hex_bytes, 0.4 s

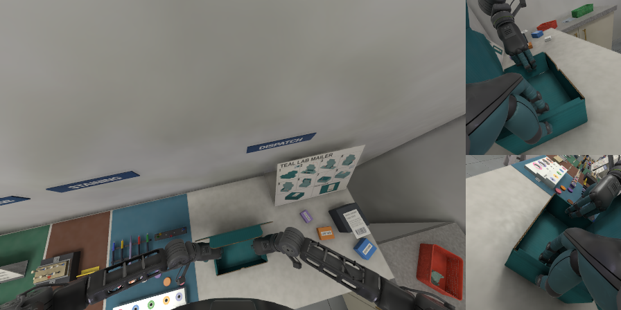R 139 856 -84, 13 99 3, -97 13 -23, 8, tips 16 39 122, 24 62 124, 6 62 124, -10 43 56. L -79 849 -123, 10 97 -21, -97 5 -22, 3, tips 15 -33 123, 23 -52 125, 6 -51 124, -10 -43 55. Base. Head 0 66. Camera 906, 0 91 41, 100 0 0

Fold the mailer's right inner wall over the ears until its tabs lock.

7FF7FF8126678027E3FFF800800800800800800800800800800800800800800800800800800FFF800800800800800800800800800800800800800800800800800
